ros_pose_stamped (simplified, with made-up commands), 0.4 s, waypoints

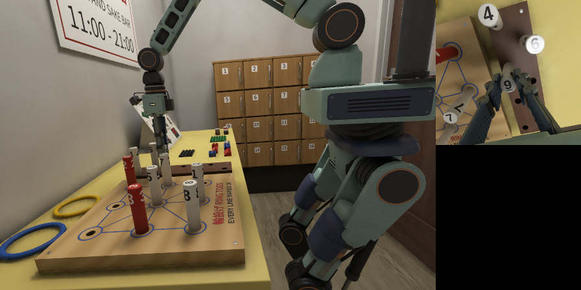R 557 36 80, 1 0 -100, 17 -98 0, 25. Base. Camera 232 685 255, 20 -95 -24, -98 -19 -8
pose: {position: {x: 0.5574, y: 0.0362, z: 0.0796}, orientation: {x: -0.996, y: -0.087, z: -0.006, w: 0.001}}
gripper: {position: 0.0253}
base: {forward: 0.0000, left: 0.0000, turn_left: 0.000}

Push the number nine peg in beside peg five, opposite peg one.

pose: {position: {x: 0.5572, y: 0.0356, z: 0.1056}, orientation: {x: -0.996, y: -0.086, z: -0.006, w: 0.003}}
gripper: {position: 0.0007}
base: {forward: -0.0001, left: -0.0001, turn_left: 0.000}
